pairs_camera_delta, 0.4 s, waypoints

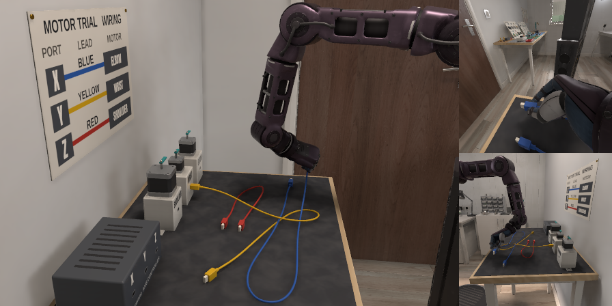R 213 28 1175, 15 47 87, 97 8 -21, 0, tips 12 31 104, 14 49 105, 6 37 55, -8 33 49, -17 32 45. Base. Camera 497, 1 -94 -34

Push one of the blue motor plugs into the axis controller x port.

position x=+0 y=-1 z=+0 thumb thumb_x=+5 thumb_y=+25 thumb_z=-12 index index_x=+4 index_y=-26 index_z=-13 middle middle_x=+0 middle_y=+0 middle_z=+0 ring ring_x=+0 ring_y=+0 ring_z=-1 little little_x=+1 little_y=+0 little_z=+0 | base forward=+34 left=-18 turn_left=+0.2
